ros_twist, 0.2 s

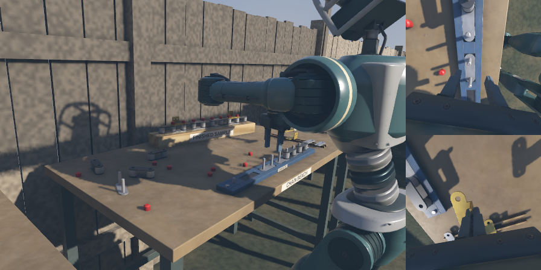R 544 -381 106, 0 -1 -100, 100 3 0, 4. L 339 -35 104, 0 -1 -100, -100 7 0, 50. Base. Camera -334 850 417, 76 -60 -25, -62 -79 3

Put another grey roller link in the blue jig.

right_twist: {linear: {x: -0.157, y: 0.195, z: 0.010}, angular: {x: 0.03, y: 0.02, z: 0.23}}
right_gripper: {position: 0.000}
left_twist: {linear: {x: 0.125, y: 0.235, z: -0.009}, angular: {x: -0.01, y: -0.01, z: -0.39}}
left_gripper: {position: 0.050}
cmd_vel: {linear: {x: 0.000, y: 0.000}, angular: {z: 0.00}}
